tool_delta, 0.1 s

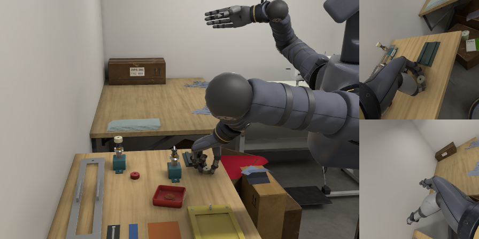R 118 84 1347, -96 17 -20, -20 4 98, 96, tips 15 -12 123, 21 106 124, 4 106 125, -13 107 122, -28 104 102. L 89 529 1042, 0 100 0, 83 1 -56, 21, tips 15 -26 124, 24 -62 125, 6 -62 126, -10 -40 66, -21 -39 60. Base. Camera 545, 0 33 94, 100 -1 0

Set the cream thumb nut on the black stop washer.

R500500500 L499501495500500500483t501483495i499505498m500506497r500500497l501500497 B500500500
